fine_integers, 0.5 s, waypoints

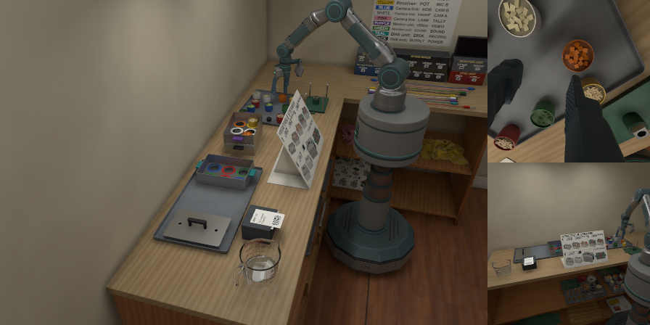R 603 -167 86, 0 1 -100, -84 -54 0, 58. Base. Camera 154 1964 1116, 26 -77 -58, -95 -30 -3
60339,-16656,8620,-27523,15057,70,5831,0,0,0

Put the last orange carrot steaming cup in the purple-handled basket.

59621,-21208,7134,-27277,15659,29,5831,4,-31,-1
